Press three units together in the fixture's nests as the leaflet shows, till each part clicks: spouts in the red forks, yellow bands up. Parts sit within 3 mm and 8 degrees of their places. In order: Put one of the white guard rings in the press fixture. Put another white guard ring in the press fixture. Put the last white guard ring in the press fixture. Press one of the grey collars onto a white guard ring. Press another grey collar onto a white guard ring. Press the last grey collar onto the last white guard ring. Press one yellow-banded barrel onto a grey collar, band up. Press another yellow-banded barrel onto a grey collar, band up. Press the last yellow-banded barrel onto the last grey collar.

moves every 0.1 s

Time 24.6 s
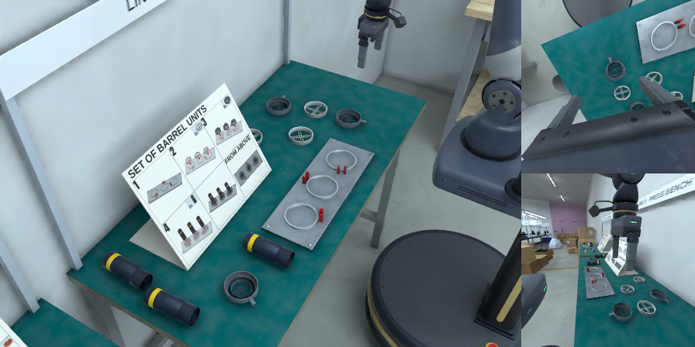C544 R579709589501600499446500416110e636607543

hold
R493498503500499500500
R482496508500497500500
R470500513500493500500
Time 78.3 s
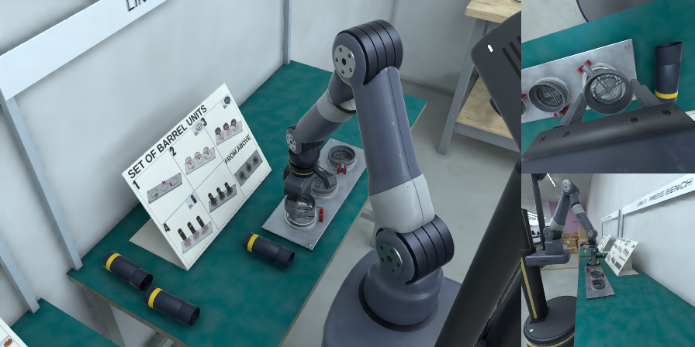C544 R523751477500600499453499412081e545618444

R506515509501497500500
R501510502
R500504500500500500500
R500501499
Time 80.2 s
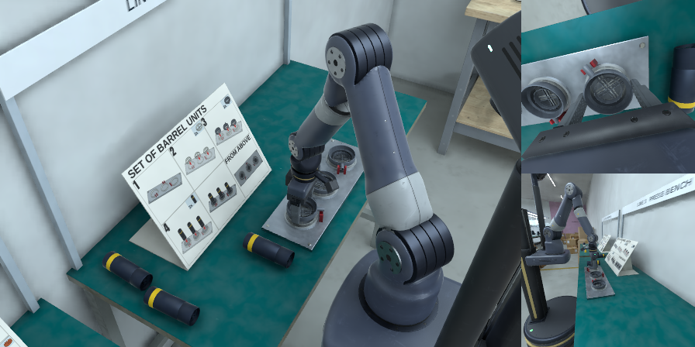C544 R525759480500600500457500410081e542623450

R499511500
R500510500
R500509500
R501509500
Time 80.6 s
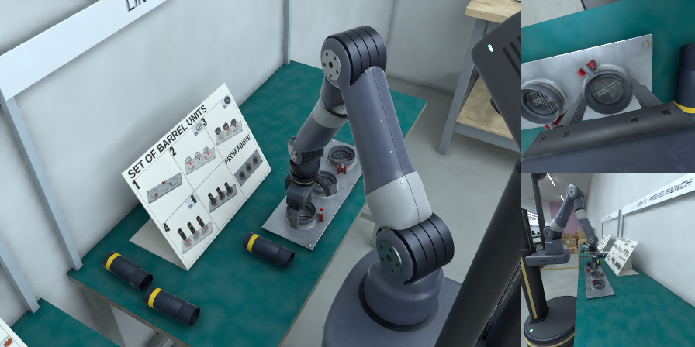C544 R525763481500600500457500410081e541625453

R501511499
R501511500
hold
hold
hold
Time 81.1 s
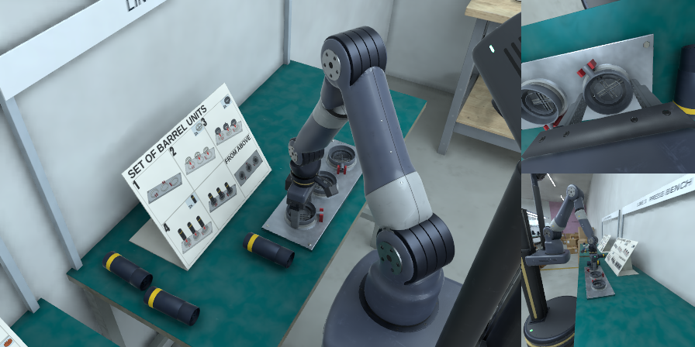C544 R525763481500600500457500410081e541626453

R501505499
R501501499500501499518
R501500499
R500499500
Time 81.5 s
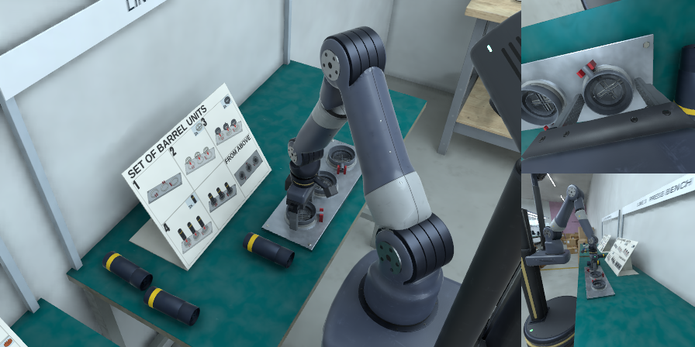C544 R525763480501600500457500410099e541626453

hold
hold
hold
R498486497499500498500
R495472493497501496496
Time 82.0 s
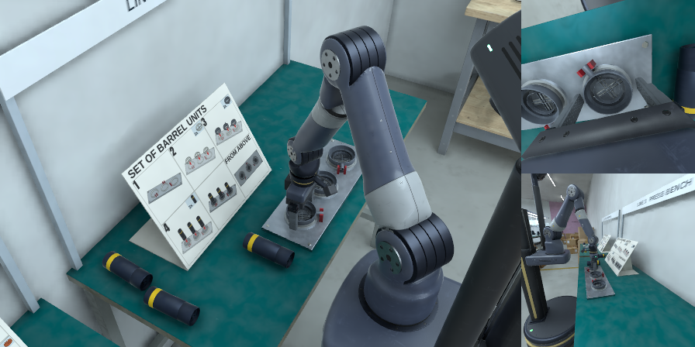C544 R524761480502600499456500410099e541624451

R487467485495502491500
R480469477492502486477
R476476473491502484500
R475484473490502484476
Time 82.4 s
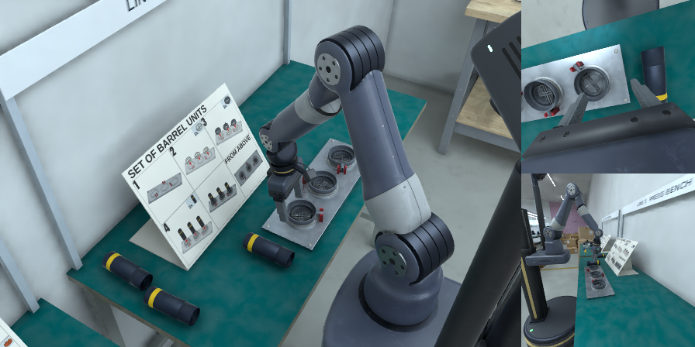C544 R516748471520597489454500411077e536620442

R473491472490502484500
R472496471491502484500
R471503470491502484500
R472510471492502486500
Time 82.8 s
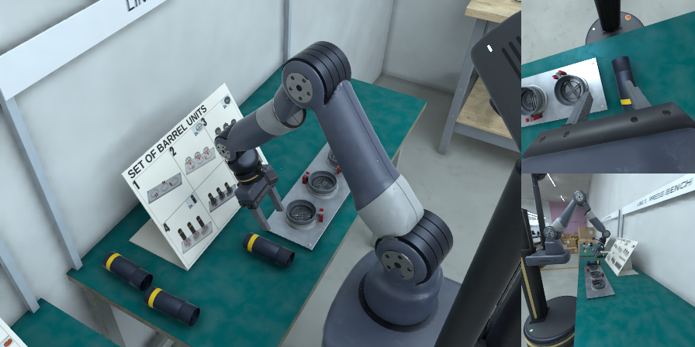C544 R504746459542587476451500413062e521628440

R481516480495502491500
R492517491497501496500
R499512498
R500505500
